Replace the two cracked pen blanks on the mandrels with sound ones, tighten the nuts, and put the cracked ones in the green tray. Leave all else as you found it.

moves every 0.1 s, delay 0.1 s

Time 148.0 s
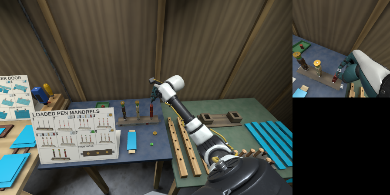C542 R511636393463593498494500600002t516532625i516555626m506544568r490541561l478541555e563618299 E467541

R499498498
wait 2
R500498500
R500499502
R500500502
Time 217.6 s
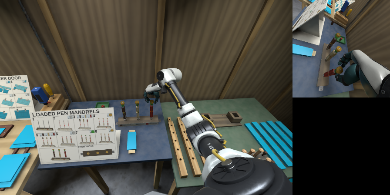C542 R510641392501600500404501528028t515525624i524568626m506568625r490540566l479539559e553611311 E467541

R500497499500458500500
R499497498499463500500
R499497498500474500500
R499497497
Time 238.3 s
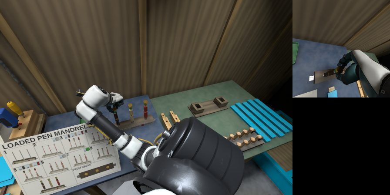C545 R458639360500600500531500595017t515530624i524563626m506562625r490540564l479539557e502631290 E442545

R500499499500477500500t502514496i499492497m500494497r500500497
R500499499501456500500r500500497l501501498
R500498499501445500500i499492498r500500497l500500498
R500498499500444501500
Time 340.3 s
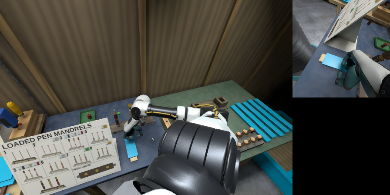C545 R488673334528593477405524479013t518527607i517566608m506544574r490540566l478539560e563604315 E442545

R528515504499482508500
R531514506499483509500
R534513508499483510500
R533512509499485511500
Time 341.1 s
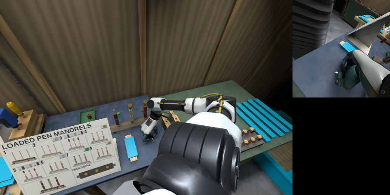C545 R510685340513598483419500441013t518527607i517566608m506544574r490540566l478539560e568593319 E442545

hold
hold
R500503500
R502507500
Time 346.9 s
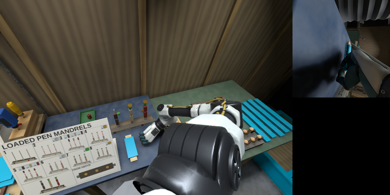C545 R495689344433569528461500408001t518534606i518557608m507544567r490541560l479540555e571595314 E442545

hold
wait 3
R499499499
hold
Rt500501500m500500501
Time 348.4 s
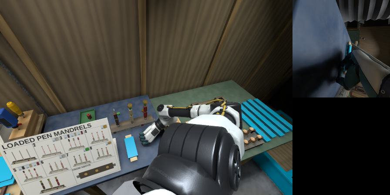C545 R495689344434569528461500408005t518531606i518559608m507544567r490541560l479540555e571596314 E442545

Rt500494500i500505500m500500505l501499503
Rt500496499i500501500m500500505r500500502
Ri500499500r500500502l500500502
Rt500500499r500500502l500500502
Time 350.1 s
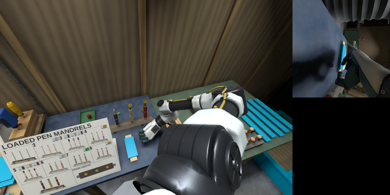C545 R495679344434570528461500408012t517528606i518566608m506543574r490540566l478539559e572580323 E442545

R499494500
hold
hold
hold
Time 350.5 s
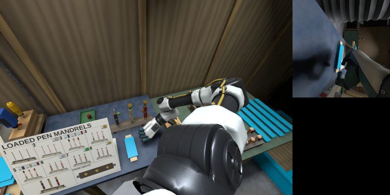C545 R495677344433569527462500408012t517528606i518566608m506543574r490540566l478539559e571579324 E442545

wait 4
Rt500499502i499501502
Rt501493509i498509510
Rt501482516i497523516
Rt500471515i499531512
Rt498469507i501524505
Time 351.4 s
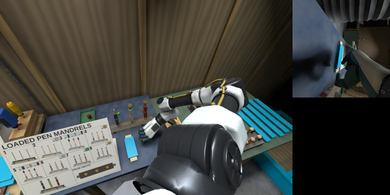C545 R495678344433569527462500408026t518520616i515578620m506543574r490540566l478539559e571579324 E442545

Rt499480501i501512500
Rt498491499i500505499
Rt499496499i500503499
hold
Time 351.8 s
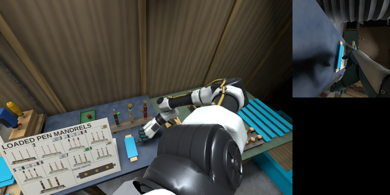C545 R495678344433569527462500408068t516489624i515602625m506543574r490540566l478539559e571579324 E442545

hold
R492490500496504497500t500504501i500498501
R484481501492508494500t500516501i500489501
R477474502489511491500t499515501i499489501
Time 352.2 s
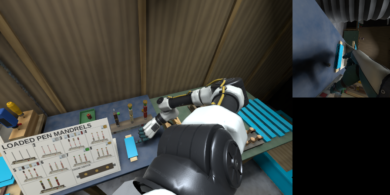C545 R493676344436572527459498409068t516491624i515603624m506543574r490540566l478539559e569575327 E442545

R475474502488511491500t499512500i499487500
R473472502488512491500t500511500i500487500
R473472503488512491500t500513500i500487500
R474472503488512490500t500513500i500487500
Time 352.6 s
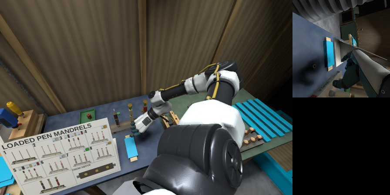C545 R485667345448582524446491416044t515507625i515587625m506543574r490540566l478539559e564566332 E442545

R474473503488512491500t500506500i500493500
R475474503488512491500i501496500m500500499
R476475503488512492500t500501500i500496500m499500500
R476475502488512492500t500503500
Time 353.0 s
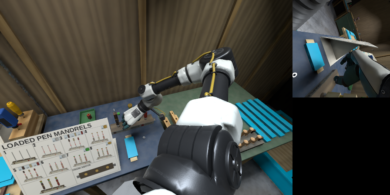C545 R476657346463591517432486428027t515518625i515576625m506543574r490540566l478539559e560559336 E442545

R476475502488511492500t500502500i500498500
R475475503488512491500t501508499i501492499m501500499r500500499l500500499
R475475505489513490500t500503500i500497500m501500500r500499500l501500500
R474475505489513490500t500508499i500492499m500500498r500500498l501500499
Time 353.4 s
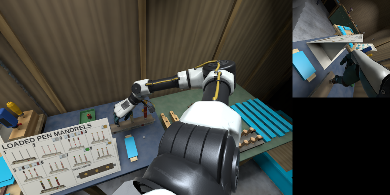C545 R466647348477597505418484444018t516523624i516569625m506543573r490540565l478539559e562576331 E442545

R474474506488512490500t499498500i499503500m500500501r500500501l500500501
R476474507487512490500
R479474510488511489500i500505501
R487476516488509488500
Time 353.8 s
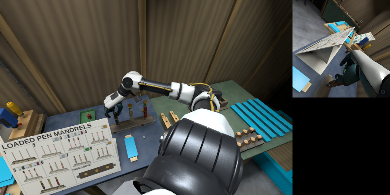C545 R458638350489599493410487459018t515523624i515570625m506543574r490540566l478539560e554593329 E442545

R497479524489506486500
R504494524491504487500
R505514518494501491500
R504530509497500495500
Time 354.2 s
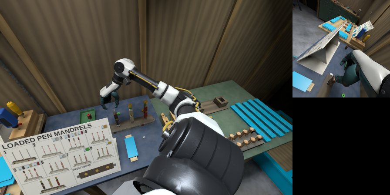C545 R456631358504598478405497470021t515522624i515572626m506543574r490540566l478539560e538601330 E442545

R503532503
R502532499
R501531498
R500528499
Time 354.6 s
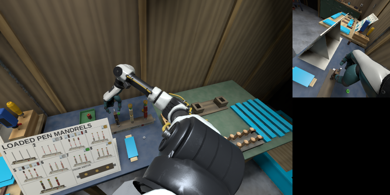C545 R458646360508596475405500470021t515522624i515572626m506543574r490540566l478539560e532608326 E442545

R500522500
R499513499
hold
hold
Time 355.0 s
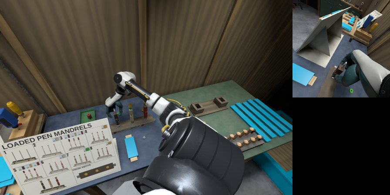C545 R458654360508597475405500470021t515522624i515572626m506543574r490540566l478539560e530611324 E442545

hold
hold
Rt500501500i499498500
Rt500505500i499494500
Ri500494500
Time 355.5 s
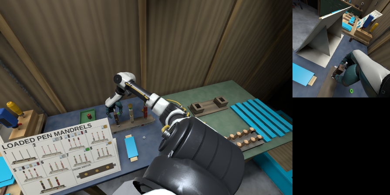C545 R458654360508597475405500470018t515523624i515570626m507543574r490540566l478539560e530611324 E442545

Rt500504500i500493500
Rt500504500i501493500
Ri501493499
Rt500504500i501493499
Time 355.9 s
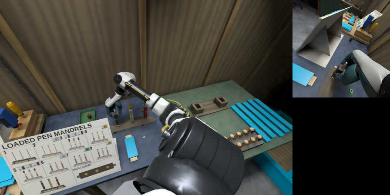C545 R458654360508597475405500470010t515528624i515563626m507543574r490540566l478539560e530611324 E442545

Rt500504500i500494500
Rt500503499i500496499r500500499l501500499
Rt501509497i502491496m500500497r500500497l501500498
Rt502515495i503486494l501500497
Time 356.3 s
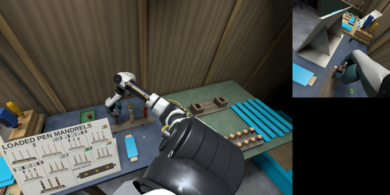C545 R458654360508597475405500470007t515530624i516560625m507543574r490540565l479539559e530611324 E442545

Rm500500497r500500497
Rt501515496i502485495m500500497r500500497l501500497
Rt501514496m500500497r500500497
Rm500500497r500500497l500500498
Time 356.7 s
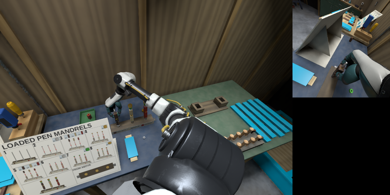C545 R458654360508597475405500470006t515531624i516559625m507543569r490540561l479539555e530611324 E442545

Rt502514496m500500497r500500497l500500498
R500496499
R500488499m500500497r500501498l500501498
R500478499
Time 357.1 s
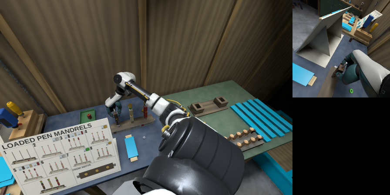C545 R458652360508597475405500470006t515531624i516559625m507544566r490540558l479539553e530610324 E442545

R500472499
R501469499m500501498r499501498l500501499
R500469498
R500468499
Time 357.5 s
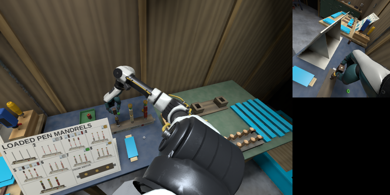C545 R458643360508597476405500470006t515531624i516559625m507544564r490541557l478541552e532607327 E442545

R500470499m500501499r500502499l500501499
R501474499
R500484498
hold
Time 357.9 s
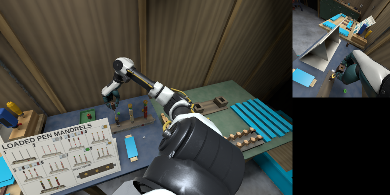C545 R458632360508597476405500470007t515531624i516559625m507545563r490543556l478542551e534602330 E442545

hold
R500499499
hold
R497502504500503500500
R492506511500507500500
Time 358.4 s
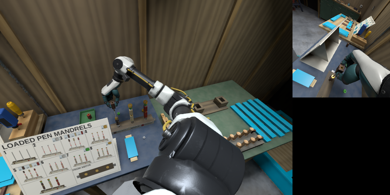C545 R458632360508597475405500470007t515531624i516559625m507545563r490543556l478542551e534602330 E442545

R486512518500512500500
R481516525500516500500
R479518528500518500500
R479518529501519500500
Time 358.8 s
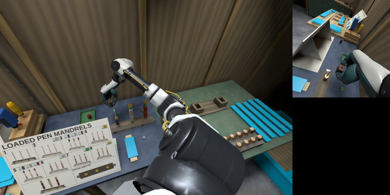C545 R451638370503596473400500490007t515531624i516559625m507545563r490543556l478542551e525606329 E442545

R480519528501519500500
R480520527501520500500
R482522524501519500500
R484523521501519500500
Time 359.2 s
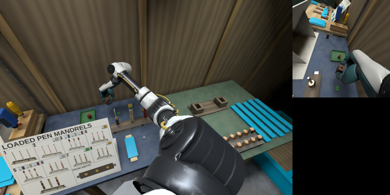C545 R444646380497596473401501513007t515531624i516559625m507545563r490543556l478542551e517607327 E442545

R487527518501519500500
R490529515502520500500
R493532511502520500500
R496535506501519500500
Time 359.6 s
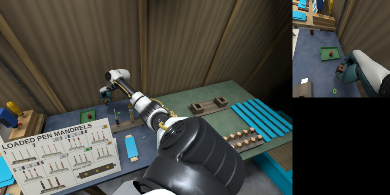C545 R439657387491596475408501538007t515531624i516559625m507545563r490543556l478542551e509609325 E442545

R498537503501519500500
R500540500501519500500
R501538499501517500500
R501536498501513500500
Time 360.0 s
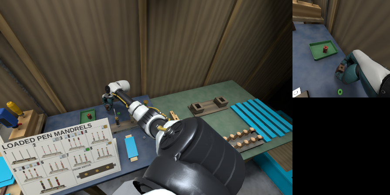C545 R438673389485596478420501560007t515531624i516559625m507545563r490543556l478542551e507614319 E442545

R500528498501508501500
R500521498
R501512500501501500500
hold
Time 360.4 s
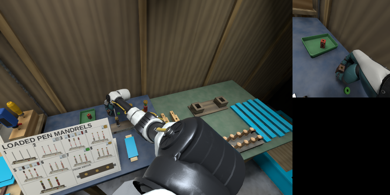C545 R438684389482596480426500567007t515531624i516559625m507545563r490543556l478542551e504617316 E442545

hold
hold
hold
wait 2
R501497497
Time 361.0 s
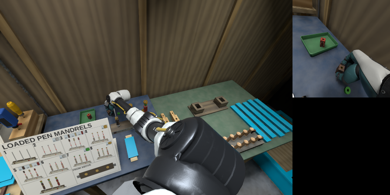C545 R438685389483597481426500567007t515531624i516559625m507545563r490543556l478542551e503616316 E442545

hold
hold
hold
Rt502510497i501490496
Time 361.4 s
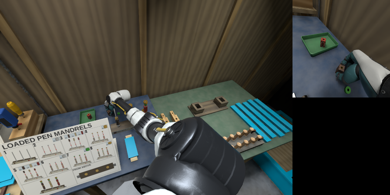C545 R438685389483597481426500567007t515531624i516559625m507545563r490543556l478542551e504617316 E442545

Rt500503499i500497499
Rt500499500i500501500
Rt500497500i500503500
Rt500495500i500506500m500500501
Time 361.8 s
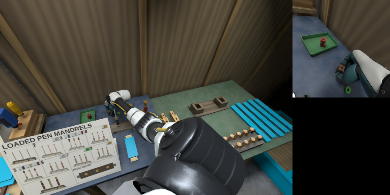C545 R438685389483597481426500567009t515529624i516561625m507545563r490543556l478542551e504617316 E442545

Rt500492500i500510500m500501503r500499502l500499501
Rt500497500i499507500m500498506r500498506l501498505
Rm500498508r500499504l501499504
R500496498m499498507r500499506l500500504
